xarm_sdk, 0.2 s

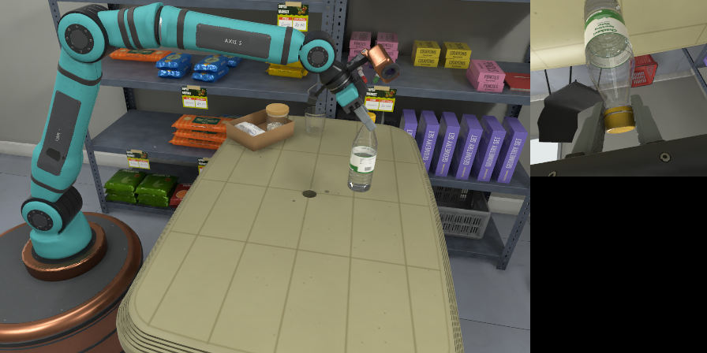R 794 -596 981, 50 -40 -77, 63 78 0, 31. Camera 54 -1248 1405, 46 71 -53, 84 -54 0
arm.set_servo_cartesian([793.6, -596.0, 981.2, -179.9, 39.8, 141.2])
arm.set_gripper_position(237)

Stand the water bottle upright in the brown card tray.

arm.set_servo_cartesian([795.2, -581.5, 1036.1, -179.5, 40.1, 142.4])
arm.set_gripper_position(169)
